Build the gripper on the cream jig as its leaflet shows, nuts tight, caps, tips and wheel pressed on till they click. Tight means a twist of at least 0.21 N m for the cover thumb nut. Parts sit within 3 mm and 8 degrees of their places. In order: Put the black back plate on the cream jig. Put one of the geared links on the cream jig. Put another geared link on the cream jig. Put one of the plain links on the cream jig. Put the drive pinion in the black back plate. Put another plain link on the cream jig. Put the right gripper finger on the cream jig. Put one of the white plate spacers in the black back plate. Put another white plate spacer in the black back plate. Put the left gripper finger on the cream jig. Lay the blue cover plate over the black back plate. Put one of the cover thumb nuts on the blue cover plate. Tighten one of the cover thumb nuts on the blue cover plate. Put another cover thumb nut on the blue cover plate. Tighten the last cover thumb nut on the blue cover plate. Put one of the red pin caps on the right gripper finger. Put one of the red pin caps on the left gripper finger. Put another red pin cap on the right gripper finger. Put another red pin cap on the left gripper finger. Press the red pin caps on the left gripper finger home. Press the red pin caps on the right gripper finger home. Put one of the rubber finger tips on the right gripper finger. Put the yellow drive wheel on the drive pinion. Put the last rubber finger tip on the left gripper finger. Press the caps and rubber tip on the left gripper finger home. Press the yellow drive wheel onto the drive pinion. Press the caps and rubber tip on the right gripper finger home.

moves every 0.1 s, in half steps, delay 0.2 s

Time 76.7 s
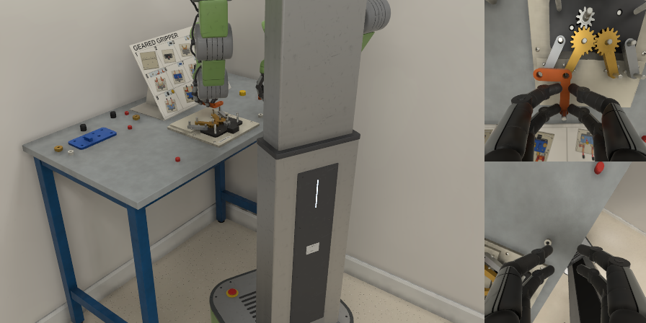C529 R530671690500600500599500483036t519474647i518526646m482526647r482474647e576617630 L468676692500600500439500421008t519511645i518488645m482486645r482511646e479631617

L499504498
L500506498
L500506498
L500508498
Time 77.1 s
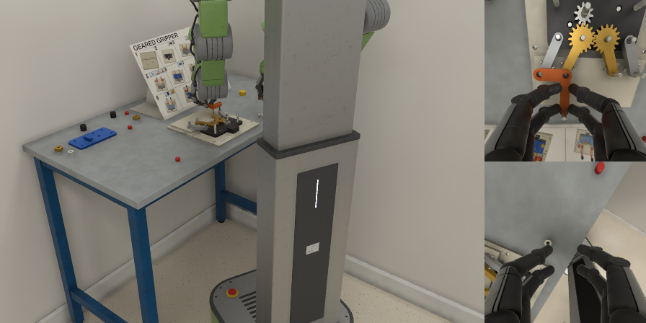C529 R529671690500600500599500483036t519474647i518526646m482526647r482474647e576617630 L467677691500600500439500421008t519511645i518488645m482486645r482511646e479632617

L500510498
L500512498
L500514498
L500516498
